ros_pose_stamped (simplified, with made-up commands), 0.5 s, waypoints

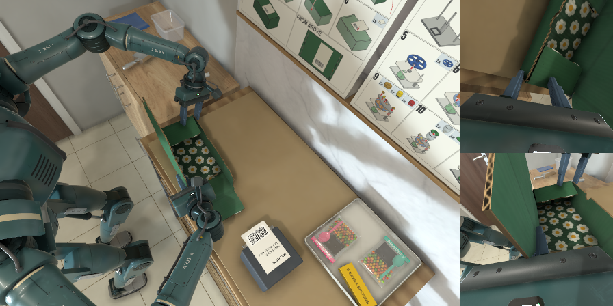R 414 -138 80, -3 93 -37, 100 4 3, 3. L 529 56 83, -29 -18 -94, -90 -27 33, 50. Base. Camera 354 -522 815, 27 46 -85, 88 -47 2
right_pose: {position: {x: 0.4143, y: -0.1382, z: 0.0804}, orientation: {x: -0.567, y: -0.603, z: -0.398, w: 0.396}}
right_gripper: {position: 0.0027}
left_pose: {position: {x: 0.5291, y: 0.0561, z: 0.0830}, orientation: {x: 0.793, y: -0.584, z: -0.065, w: 0.162}}
left_gripper: {position: 0.0501}
base: {forward: 0.0000, left: 0.0000, turn_left: 0.000}

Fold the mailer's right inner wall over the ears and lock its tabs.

right_pose: {position: {x: 0.4143, y: -0.1380, z: 0.0779}, orientation: {x: -0.567, y: -0.606, z: -0.392, w: 0.397}}
right_gripper: {position: 0.0000}
left_pose: {position: {x: 0.5311, y: 0.0666, z: 0.0768}, orientation: {x: 0.892, y: -0.426, z: -0.037, w: 0.143}}
left_gripper: {position: 0.0468}
base: {forward: 0.0000, left: -0.0002, turn_left: 0.000}
